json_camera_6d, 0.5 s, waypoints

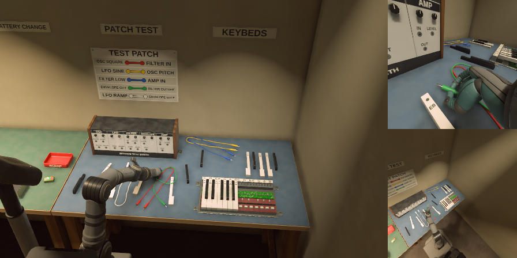R -201 228 1822, -15 29 94, 97 -14 20, 0, tips 14 30 91, 16 46 92, 5 38 52. Base. Camera 1244, 0 -81 -58
{"arm": {"position": [-0.201, 0.228, 1.822], "rotation": [-0.188, -0.946, 0.263, 0.971, -0.139, 0.196], "gripper": 0.000, "thumb": [0.014, 0.030, 0.091], "index": [0.016, 0.046, 0.092], "middle": [0.005, 0.038, 0.052]}, "base": [0.000, 0.000, 0.000]}

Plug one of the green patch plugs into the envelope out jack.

{"arm": {"position": [-0.211, 0.208, 1.790], "rotation": [-0.128, -0.955, 0.267, 0.979, -0.079, 0.186], "gripper": 0.000, "thumb": [0.017, 0.046, 0.081], "index": [0.019, 0.032, 0.083], "middle": [0.005, 0.038, 0.052]}, "base": [0.000, 0.000, 0.000]}
